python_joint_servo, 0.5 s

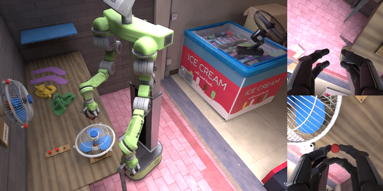R joints -30 -50 94 61 133 130 -132, 359 -35 172, 1 1 -100, 43 -91 0, 14, tips 18 -14 144, 18 16 145, -18 4 141, -18 -5 142. L joints 35 -21 73 50 135 127 -162, 409 423 125, 0 -1 -100, 13 -99 0, 30, tips 18 23 147, 18 -23 147, -18 -23 146, -18 23 147. Torso joints 820. Base. Camera 717 860 1196, -51 -53 -68, -72 69 0
right.servo_j([-0.527, -0.879, 1.646, 1.057, 2.318, 2.274, -2.307])
right.gripper.move(0.014)
right.move_thumb(0.018, -0.014, 0.144)
right.move_index(0.018, 0.016, 0.145)
right.move_middle(-0.018, 0.004, 0.141)
right.move_ring(-0.018, -0.005, 0.142)
left.servo_j([0.603, -0.370, 1.268, 0.870, 2.358, 2.216, -2.828])
left.gripper.move(0.030)
left.move_thumb(0.018, 0.023, 0.147)
left.move_index(0.018, -0.023, 0.147)
left.move_middle(-0.018, -0.023, 0.146)
left.move_ring(-0.018, 0.023, 0.147)
torso.move(0.820)
base.move(0.000, 0.000, 0.000)

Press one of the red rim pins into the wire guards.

right.servo_j([-0.710, -0.874, 1.679, 1.055, 2.271, 2.355, -2.461])
right.gripper.move(0.000)
right.move_thumb(0.018, 0.028, 0.113)
right.move_index(0.018, -0.039, 0.094)
right.move_middle(-0.018, -0.041, 0.097)
right.move_ring(-0.018, 0.040, 0.097)
left.servo_j([0.603, -0.372, 1.269, 0.872, 2.359, 2.215, -2.828])
left.move_middle(-0.018, -0.023, 0.147)
